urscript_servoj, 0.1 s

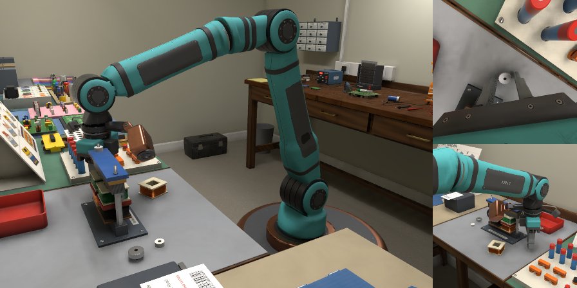R joints 14 13 96 0 70 -133, 757 -172 23, 0 0 -100, -88 -48 0, 38. Base. Camera 1139 605 390, -68 -67 -31, -70 71 1
servoj([0.2419, 0.2311, 1.6755, -0.0026, 1.2295, -2.3141])
rq_move(166)
set_base([0.000, 0.000, 0.0000])

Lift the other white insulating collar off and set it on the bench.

servoj([0.2418, 0.2139, 1.6079, -0.0025, 1.3139, -2.3143])
